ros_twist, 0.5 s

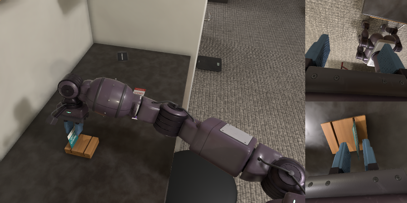R 906 -317 88, 1 25 -97, 100 -2 1, 26. L 510 367 103, 0 0 -100, 0 -100 0, 94. Camera 528 200 770, 13 -72 -68, -98 -21 3

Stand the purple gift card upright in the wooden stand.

right_twist: {linear: {x: 0.000, y: -0.002, z: 0.041}, angular: {x: 0.00, y: 0.00, z: 0.00}}
right_gripper: {position: 0.026}
left_twist: {linear: {x: 0.000, y: 0.000, z: 0.000}, angular: {x: 0.00, y: 0.00, z: 0.00}}
left_gripper: {position: 0.094}
